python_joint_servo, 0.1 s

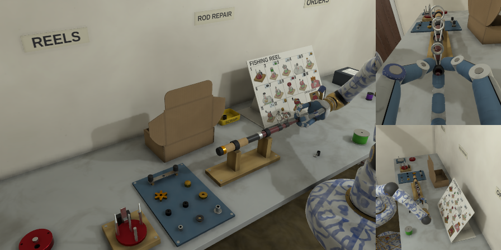R joints 69 54 17 91 43 101 -23, 400 -183 110, 24 97 -10, 80 -25 -54, 9, tips 0 -13 146, 12 6 146, -11 6 146. Torso joints 437. Base. Camera -6 865 703, 60 -62 -51, -73 -69 -1
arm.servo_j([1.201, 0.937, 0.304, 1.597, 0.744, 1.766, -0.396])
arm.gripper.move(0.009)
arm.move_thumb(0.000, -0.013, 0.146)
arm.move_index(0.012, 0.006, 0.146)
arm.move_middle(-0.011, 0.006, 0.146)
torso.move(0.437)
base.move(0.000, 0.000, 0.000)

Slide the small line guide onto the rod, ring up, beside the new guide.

arm.servo_j([1.198, 0.936, 0.309, 1.612, 0.751, 1.757, -0.403])
arm.gripper.move(0.000)
arm.move_thumb(0.000, 0.002, 0.138)
arm.move_index(-0.007, -0.006, 0.133)
arm.move_middle(0.006, -0.002, 0.136)
